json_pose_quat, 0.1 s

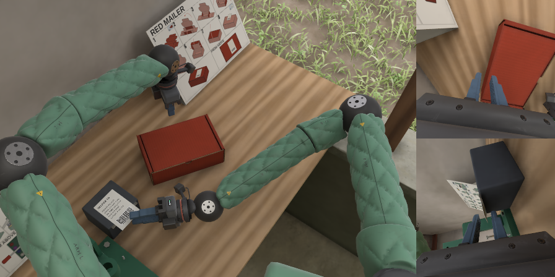R 584 167 76, 27 96 -7, -2 -7 -100, 24. L 866 -46 142, 0 0 -100, -100 3 0, 20. Base. Camera 41 175 1149, 54 -23 -81, -40 -92 0
{"right": {"position": [0.584, 0.167, 0.076], "rotation": [0.676, -0.725, 0.100, -0.093], "gripper": 0.024}, "left": {"position": [0.866, -0.046, 0.142], "rotation": [0.000, -0.697, 0.717, -0.001], "gripper": 0.020}, "base": [0.000, 0.000, 0.000]}

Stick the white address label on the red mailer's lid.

{"right": {"position": [0.585, 0.172, 0.075], "rotation": [0.675, -0.725, 0.100, -0.093]}, "left": {"position": [0.866, -0.047, 0.142]}}
